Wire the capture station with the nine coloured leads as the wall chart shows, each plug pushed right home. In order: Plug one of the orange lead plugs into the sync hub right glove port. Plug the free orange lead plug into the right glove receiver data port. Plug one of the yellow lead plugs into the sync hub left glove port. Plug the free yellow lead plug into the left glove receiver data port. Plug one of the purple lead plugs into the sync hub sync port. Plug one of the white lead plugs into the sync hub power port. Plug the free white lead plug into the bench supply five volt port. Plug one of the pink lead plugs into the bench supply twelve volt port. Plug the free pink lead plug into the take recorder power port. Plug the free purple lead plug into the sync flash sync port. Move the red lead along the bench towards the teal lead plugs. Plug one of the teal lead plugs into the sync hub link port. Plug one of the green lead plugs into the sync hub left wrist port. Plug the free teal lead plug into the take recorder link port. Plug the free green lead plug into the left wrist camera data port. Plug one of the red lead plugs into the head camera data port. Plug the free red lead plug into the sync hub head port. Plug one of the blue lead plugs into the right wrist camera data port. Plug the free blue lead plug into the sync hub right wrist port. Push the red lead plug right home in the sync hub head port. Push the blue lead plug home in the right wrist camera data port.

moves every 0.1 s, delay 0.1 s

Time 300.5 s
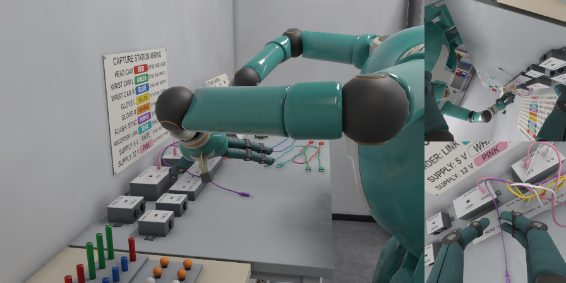C514 R492575585450585516561521577020t500481646i512517647m488518646e567505632 L497567465529567568405525517126t500601626i512398629m488398628e546525393

R528484503493502486500
R517490502496501491500
R508496500498501495500
hold
R499500500
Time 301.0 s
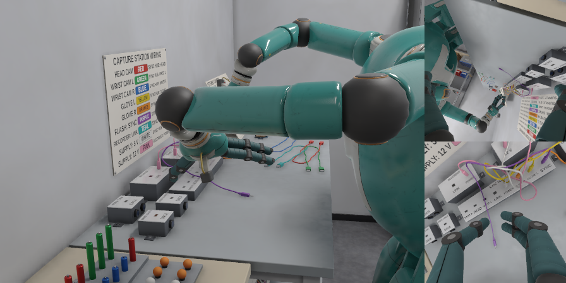C514 R501570586464593511565516574020t500481646i512517647m488518646e571501634 L497567465529567568405525517126t500601626i512398629m488398628e546525393

hold
hold
hold
R501503498499500497500t500501500m500499500
R502506494497501494500
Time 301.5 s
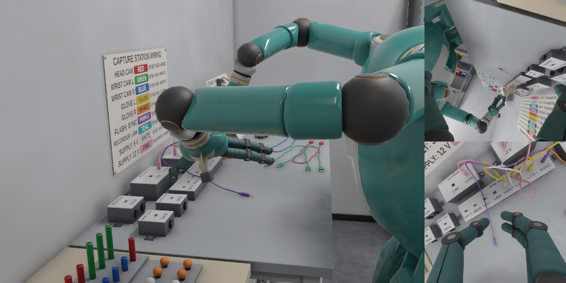C514 R501571586466593511566515574019t500481646i512517647m488518646e570501634 L497567465529567568405525517126t500601626i512398629m488398628e546525393

R503511489494503489500
R505516485491504483500
R506520482490504480500e481511485
R506521481489505478500
R506520481488505477500
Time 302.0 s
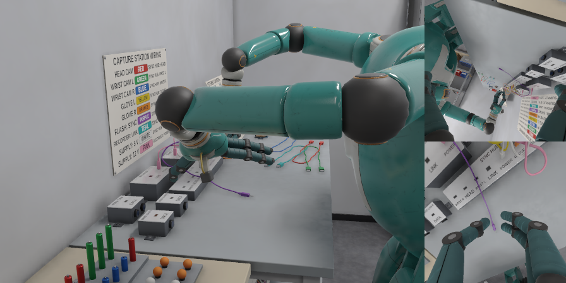C514 R505580578498600498574503567018t500482646i512517647m488517646e562507627 L497567465529567568405525517126t500601626i512398629m488398628e546525393

R506521481488505477500
R506520481488505477500
R506521482488505477500
R506521482488505477500
R506521483488505478500
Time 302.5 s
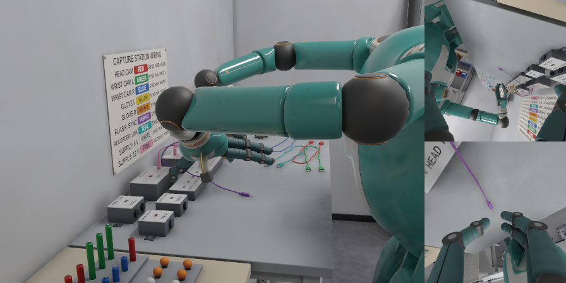C514 R510591567540588475577482561018t500482646i512517647m488517646e552523614 L497567465529567568405525517126t500601626i512398629m488398628e546525393

R505523485489505480500
R504524489491504483500
R502524493494503488500
R501523497496502493500
R500517499498501496500
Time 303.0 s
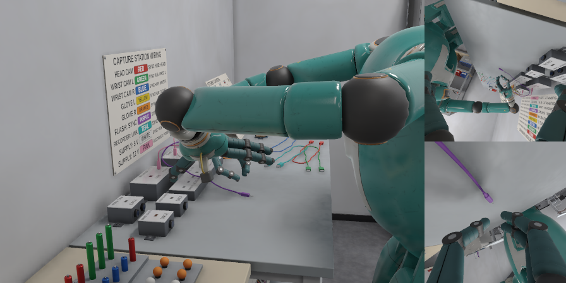C514 R513603561561569460574469560018t500482646i512517647m488517646e547540597 L497567465529567568405525517126t500601626i512398629m488398628e546525393

R500511500499501498500
R500505500500500499500
hold
hold
hold
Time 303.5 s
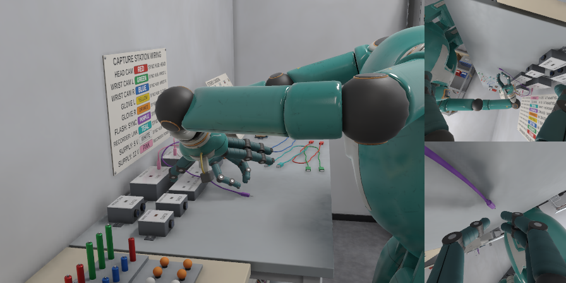C514 R513606561562567459573468560018t500482646i512517647m488517646e546542593 L497567465529567568405525517126t500601626i512398629m488398628e546525393

hold
hold
R499500501
hold
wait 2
R501505500
